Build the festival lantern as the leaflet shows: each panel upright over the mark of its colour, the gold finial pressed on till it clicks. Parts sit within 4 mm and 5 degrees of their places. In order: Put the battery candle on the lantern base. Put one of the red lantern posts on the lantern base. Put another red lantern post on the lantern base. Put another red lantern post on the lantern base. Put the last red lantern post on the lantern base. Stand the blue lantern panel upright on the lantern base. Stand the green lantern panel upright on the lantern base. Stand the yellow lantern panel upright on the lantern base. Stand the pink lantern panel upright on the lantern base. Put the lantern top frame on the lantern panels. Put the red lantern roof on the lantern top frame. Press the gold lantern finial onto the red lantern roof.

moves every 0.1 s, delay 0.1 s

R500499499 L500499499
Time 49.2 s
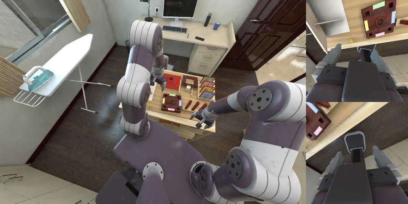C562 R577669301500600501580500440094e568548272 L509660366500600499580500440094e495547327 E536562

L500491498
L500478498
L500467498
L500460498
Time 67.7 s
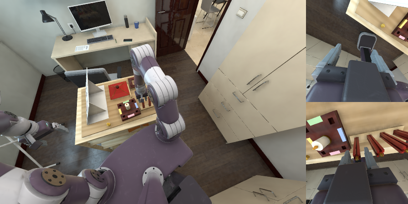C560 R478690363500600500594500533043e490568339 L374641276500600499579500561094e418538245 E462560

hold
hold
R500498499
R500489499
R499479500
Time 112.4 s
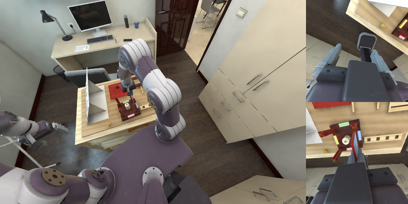C560 R457667363497600505591500541007e486556325 L374641276500600500579500561094e418538245 E462560

R499528502497500498500
R500538502498500499500
R500542501499500500500
R501540499
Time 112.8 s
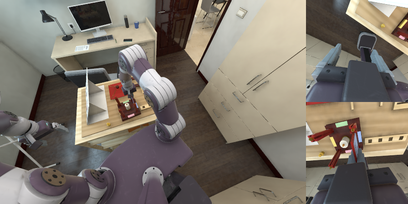C560 R456682364500600501591500541007e481567332 L374641276500600499579500561094e418538245 E462560

R502535498
R501526499
R501518499
R501509499500500500500
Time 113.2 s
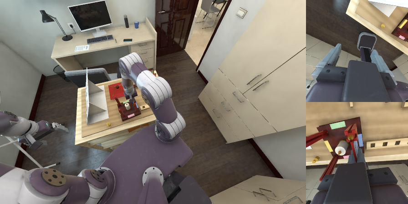C560 R456694364499600501591500541007e478576336 L374641276500600500579500561094e418538245 E462560

R501503499500500500523
hold
hold
hold
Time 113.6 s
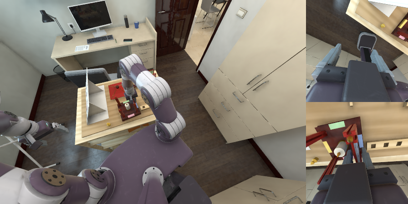C560 R456695364499600501591500541030e478577336 L374641276500600499579500561094e418538245 E462560

R501497500
R501487500
R501475500
R502461499
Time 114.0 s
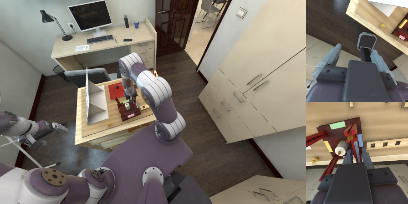C560 R456690364499600501591500541030e479573334 L374641276500600499579500561094e418538245 E462560

R506454499
R522458499499499500500
R538470498499498499500
R549482498500497499500
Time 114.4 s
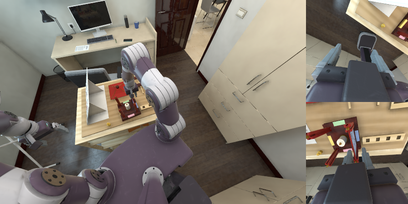C560 R465673364499600501591500542030e489559330 L374641276500600499579500561094e418538245 E462560

R553492498500497499500
R555498498499498499500
R554501498499498499500
R555502498500498499500
